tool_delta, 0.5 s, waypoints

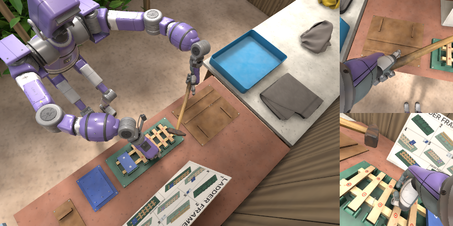R -11 938 235, 10 99 10, 72 0 -70, 4, tips 17 33 107, 18 61 108, 7 44 74, -10 40 66. L 130 865 570, -68 72 -12, -72 -64 26, 0, tips 64 -96 79, 22 -38 63, 5 -41 52, -12 -41 47. Base. Camera 1770, 7 90 42, 100 -8 0

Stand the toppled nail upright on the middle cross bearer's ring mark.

R500500500500500500496t500505500i501493500m500500500r500500500 L500500499500502502500t500501501i500499496m500496500r500499499 B500500500
